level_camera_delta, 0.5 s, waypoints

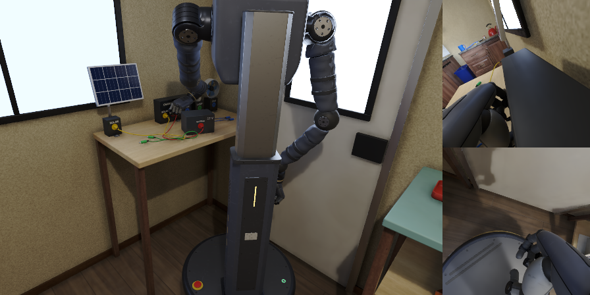R 245 800 1164, -58 78 -22, 71 62 34, 10, tips 17 29 106, 18 65 108, 6 43 74, -10 40 66, -21 39 60. L -247 483 1517, -35 94 2, 67 24 70, 0, tips 16 -37 106, 19 -57 108, 6 -45 62, -10 -43 56, -22 -42 51. Base. Camera 1319, 1 40 92, 100 -3 0

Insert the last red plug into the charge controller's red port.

R500500500500500500501t500499500i500500500m500500501r500500500l500500500 L499499497498512498500t506474480i506526479m500500500r500501500l500500500 B500500500
